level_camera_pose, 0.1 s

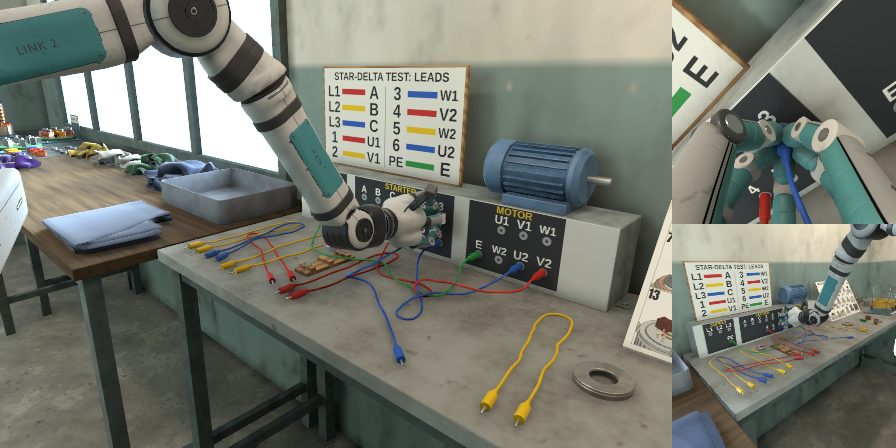R 195 300 968, 71 14 69, -19 98 0, 13, tips 0 -15 144, 10 -4 146, 9 11 145, -9 12 146, -12 -3 146. Camera 403, 0 31 95, 100 1 0
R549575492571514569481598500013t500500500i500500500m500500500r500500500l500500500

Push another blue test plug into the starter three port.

R549575492571514569481598500022t500530476i458514454m475467460r525466459l542513455
